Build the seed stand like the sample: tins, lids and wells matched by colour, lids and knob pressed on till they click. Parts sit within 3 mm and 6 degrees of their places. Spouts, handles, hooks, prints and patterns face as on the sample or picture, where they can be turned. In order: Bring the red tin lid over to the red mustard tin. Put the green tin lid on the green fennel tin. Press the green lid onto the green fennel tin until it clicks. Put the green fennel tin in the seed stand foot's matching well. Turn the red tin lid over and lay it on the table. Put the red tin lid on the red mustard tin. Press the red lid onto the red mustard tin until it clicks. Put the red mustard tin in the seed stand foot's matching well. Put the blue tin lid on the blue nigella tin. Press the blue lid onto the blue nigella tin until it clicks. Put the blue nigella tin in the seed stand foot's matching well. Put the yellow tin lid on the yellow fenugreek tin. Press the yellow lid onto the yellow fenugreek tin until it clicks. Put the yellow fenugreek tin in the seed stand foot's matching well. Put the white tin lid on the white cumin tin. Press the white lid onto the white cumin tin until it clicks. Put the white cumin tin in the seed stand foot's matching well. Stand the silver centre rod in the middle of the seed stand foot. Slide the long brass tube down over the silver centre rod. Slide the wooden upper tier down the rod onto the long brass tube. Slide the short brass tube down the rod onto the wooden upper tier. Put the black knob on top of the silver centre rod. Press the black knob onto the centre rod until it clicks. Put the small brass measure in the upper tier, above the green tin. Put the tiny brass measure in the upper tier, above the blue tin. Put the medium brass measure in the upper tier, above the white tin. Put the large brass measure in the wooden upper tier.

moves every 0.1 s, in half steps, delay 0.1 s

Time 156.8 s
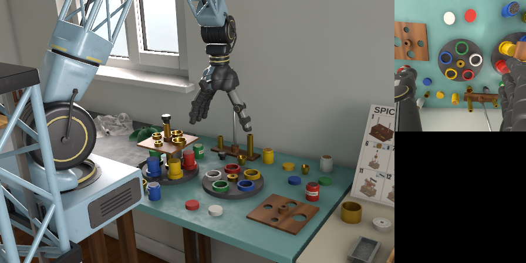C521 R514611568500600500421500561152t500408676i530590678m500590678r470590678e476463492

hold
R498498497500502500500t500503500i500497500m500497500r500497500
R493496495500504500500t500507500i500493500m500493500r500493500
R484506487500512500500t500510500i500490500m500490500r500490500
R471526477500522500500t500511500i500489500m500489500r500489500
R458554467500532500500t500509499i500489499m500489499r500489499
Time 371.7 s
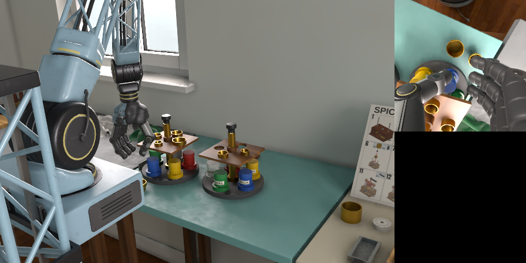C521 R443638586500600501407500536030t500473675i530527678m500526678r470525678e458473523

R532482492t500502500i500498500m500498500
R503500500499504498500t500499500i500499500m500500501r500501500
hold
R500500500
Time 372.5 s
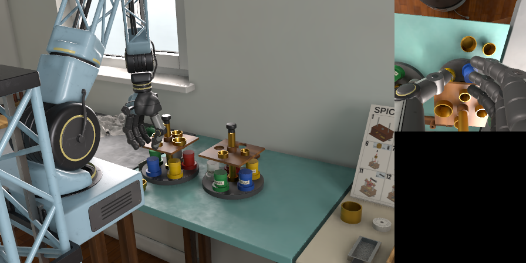C521 R453632583500600500417500556033t500470675i530527678m500527678r470527678e459469516

R462526513500474500500t500488500i500512500m500512500r500512500
R448546518500462500500i500509500r500509500
R439562520500454500500i500506500r500506500
R433576522500452500500
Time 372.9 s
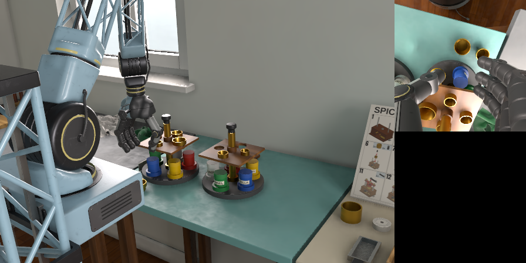C521 R445637586500600500408500540058t500458675i530540678m500540678r470540678e458472522

R436580522500454500500
R450576517500464500500
R466566512503476500500
R482548504503488500500
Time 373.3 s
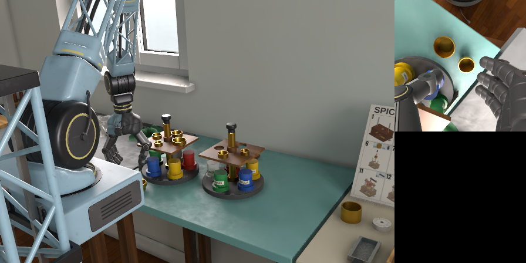C521 R433653590500600499400500510062t500456675i530542678m500542678r470542678e456484537

R494530502
R500514500500498500500
hold
hold
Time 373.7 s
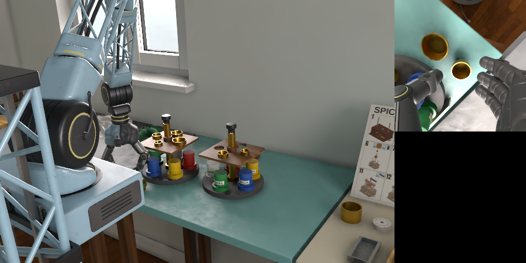C521 R431660591500600500400500504062t500456675i530542678m500542678r470542678e453489543

R499502498
R499516498t500503500i500496500m500497500r500496500
R499530498t500507500i500493500m500493500r500493500
R500528500t500510500i500490500m500490500r500490500
